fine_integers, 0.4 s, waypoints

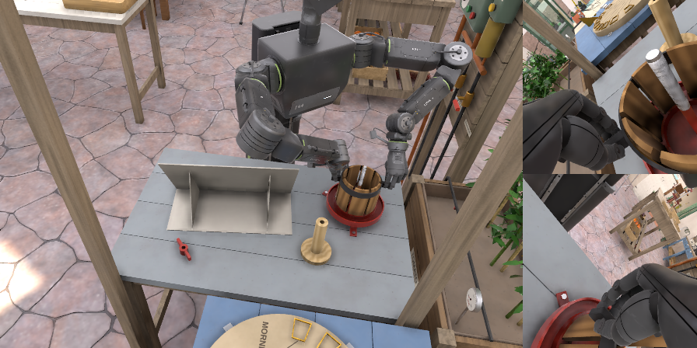R 308 -18 906, 15 15 -98, -77 64 -2, 6, tips 13 28 104, 20 47 105, 4 46 105, -8 36 47, -18 35 43. L 420 110 908, 2 -1 -100, -81 58 -2, 6, tips 12 -29 105, 19 -47 106, 6 -48 105, -9 -36 47, -18 -35 43. Base. Camera 996 -753 1837, -61 39 -69, 51 86 3
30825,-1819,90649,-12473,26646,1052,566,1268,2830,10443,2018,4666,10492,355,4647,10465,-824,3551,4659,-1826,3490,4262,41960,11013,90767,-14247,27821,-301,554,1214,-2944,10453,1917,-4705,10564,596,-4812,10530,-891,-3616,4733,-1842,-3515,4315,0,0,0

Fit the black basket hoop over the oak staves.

30879,-1743,90682,-12519,26551,1137,1150,1298,2479,10467,2023,4926,10500,364,4904,10495,-841,3483,4707,-1794,3492,4256,41886,10995,90619,-14185,27826,-160,1132,1180,-2598,10475,1919,-4947,10563,572,-5054,10548,-908,-3640,4724,-1789,-3433,4376,43,11,1
